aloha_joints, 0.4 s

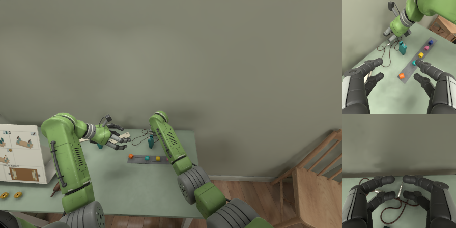R joints -29 37 13 57 17 -90 147, 699 102 26, 53 10 -84, 1 -99 -12, 14, tips 18 -15 131, 18 15 131, -18 15 131, -18 -15 130. L joints 30 -21 84 65 102 -144 91, 512 252 170, 43 -51 -74, -77 -64 0, 70, tips 18 43 145, 18 -43 146, -18 -43 146, -18 43 146. Torso joints 634. Base. Camera 118 5 670, 76 2 -65, 3 -100 0
[0.516, -0.365, 1.462, 1.137, 1.783, -2.521, 1.587, 0.55, 0.018, 0.043, 0.145, 0.018, -0.043, 0.146, -0.018, -0.043, 0.146, -0.018, 0.043, 0.146, -0.512, 0.644, 0.224, 0.999, 0.291, -1.575, 2.569, 0.11, 0.018, -0.015, 0.131, 0.018, 0.015, 0.131, -0.018, 0.015, 0.131, -0.018, -0.015, 0.130, 0.634, 0.000, 0.000, 0.000]

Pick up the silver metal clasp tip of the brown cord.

[0.516, -0.365, 1.462, 1.137, 1.783, -2.521, 1.586, 0.55, 0.018, 0.043, 0.145, 0.018, -0.043, 0.146, -0.018, -0.043, 0.146, -0.018, 0.043, 0.146, -0.511, 0.646, 0.199, 0.978, 0.266, -1.515, 2.553, 0.11, 0.018, -0.016, 0.131, 0.018, 0.015, 0.131, -0.018, 0.015, 0.131, -0.018, -0.015, 0.131, 0.634, 0.000, 0.000, 0.000]
